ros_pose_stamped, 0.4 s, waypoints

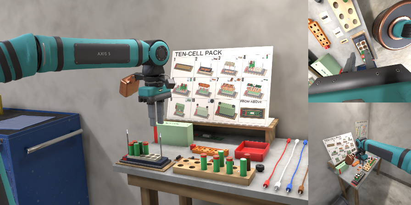R 514 138 155, 0 1 -100, -90 -43 0, 26. Base. Camera 140 -806 412, 36 91 -19, 92 -38 -7
pose: {position: {x: 0.5142, y: 0.1380, z: 0.1555}, orientation: {x: -0.846, y: 0.533, z: 0.003, w: 0.002}}
gripper: {position: 0.0259}
base: {forward: 0.0000, left: 0.0000, turn_left: 0.000}

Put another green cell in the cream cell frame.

pose: {position: {x: 0.5814, y: 0.0180, z: 0.1503}, orientation: {x: -0.712, y: 0.702, z: -0.001, w: 0.000}}
base: {forward: 0.0002, left: -0.0001, turn_left: 0.000}
